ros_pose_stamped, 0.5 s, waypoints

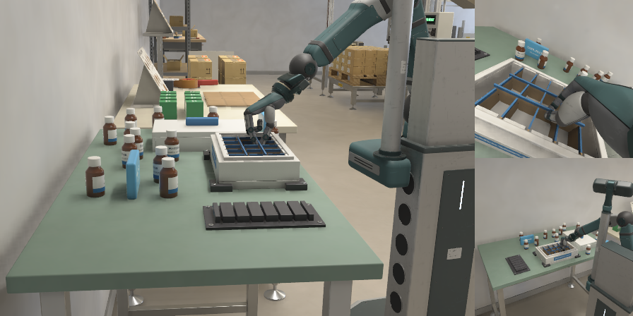R -31 547 70, -30 11 -95, 27 96 3, 0, tips 15 39 124, 16 53 126, 7 45 63. Base. Camera -1340 994 393, 93 -28 -26, -28 -96 2
pose: {position: {x: -0.0313, y: 0.5475, z: 0.0696}, orientation: {x: -0.131, y: -0.978, z: -0.036, w: 0.156}}
gripper: {position: 0.0000}
thumb: {thumb_x: 0.0153, thumb_y: 0.0394, thumb_z: 0.1241}
index: {index_x: 0.0164, index_y: 0.0529, index_z: 0.1256}
middle: {middle_x: 0.0067, middle_y: 0.0453, middle_z: 0.0626}
base: {forward: 0.0000, left: 0.0000, turn_left: 0.000}

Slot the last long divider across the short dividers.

pose: {position: {x: -0.0313, y: 0.5475, z: 0.0656}, orientation: {x: -0.132, y: -0.978, z: -0.037, w: 0.155}}
thumb: {thumb_x: 0.0152, thumb_y: 0.0349, thumb_z: 0.1239}
index: {index_x: 0.0158, index_y: 0.0576, index_z: 0.1256}
middle: {middle_x: 0.0067, middle_y: 0.0453, middle_z: 0.0624}
base: {forward: -0.0009, left: 0.0000, turn_left: -0.001}
